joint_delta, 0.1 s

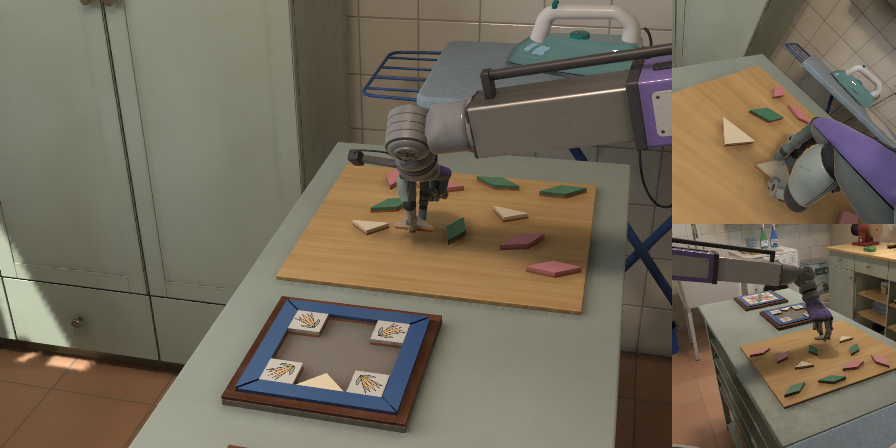R joints -1 76 196 -38 -76 94, 736 -90 45, 0 0 -100, 13 -99 0, 21, tips 15 28 122, 24 63 123, 6 65 123, -8 28 66, -16 31 57. Torso joints 706. Base. Camera 286 1260 814, 35 -80 -48, -92 -38 -4

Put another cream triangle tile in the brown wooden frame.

R475508475518538430485t501512496i498494499m500494498r500500498l501500501 B500500500
